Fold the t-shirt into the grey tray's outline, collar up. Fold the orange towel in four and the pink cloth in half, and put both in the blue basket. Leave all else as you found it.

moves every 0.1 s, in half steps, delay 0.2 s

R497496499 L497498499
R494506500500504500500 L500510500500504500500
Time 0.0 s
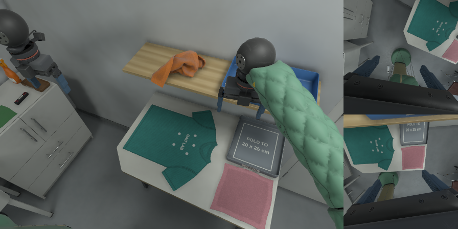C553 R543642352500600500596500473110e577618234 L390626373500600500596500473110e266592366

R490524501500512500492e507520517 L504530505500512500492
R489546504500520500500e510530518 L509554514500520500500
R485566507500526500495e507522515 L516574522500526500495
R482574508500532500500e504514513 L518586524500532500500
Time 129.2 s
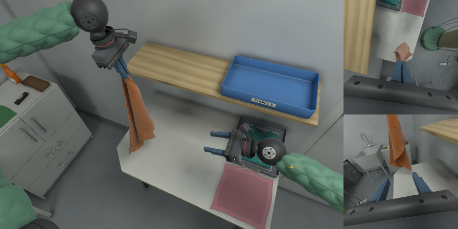C553 R521679348415534540543500590061e650651231 L453622380517599503459510409003e323594348

hold
hold
hold
hold
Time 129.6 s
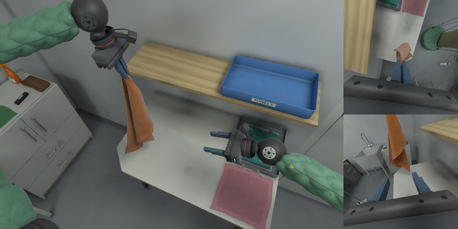C553 R521679348415534540543500590061e650651231 L453622380517599503459510409003e323594348

hold
hold
hold
hold
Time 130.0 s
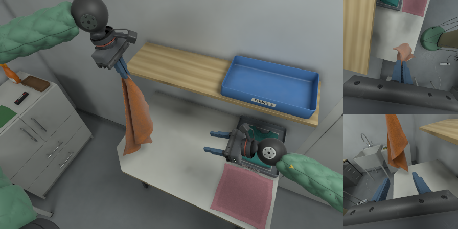C553 R521679348415534540543500590061e650651231 L453622380517599503459510409003e323594348

hold
hold
hold
hold
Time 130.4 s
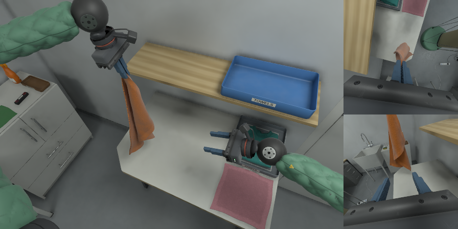C553 R521679348415534540543500590061e650651231 L453622380517599503459510409003e323594348

hold
hold
hold
hold
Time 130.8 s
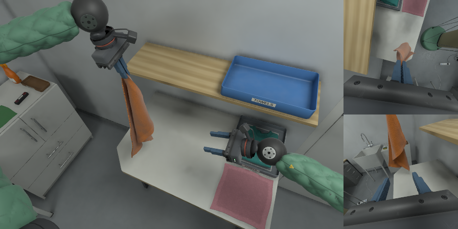C553 R521679348415534540543500590061e650651231 L453622380517599503459510409003e323594348

hold
hold
hold
hold
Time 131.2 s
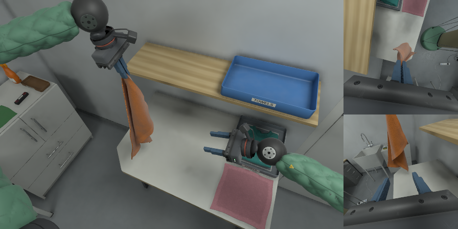C553 R521679348415534540543500590061e650651231 L453622380517599503459510409003e323594348

hold
hold
hold
hold
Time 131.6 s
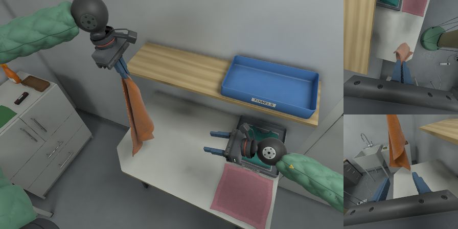C553 R521679348415534540543500590061e650651231 L453622380517599503459510409003e323594348

hold
hold
hold
hold
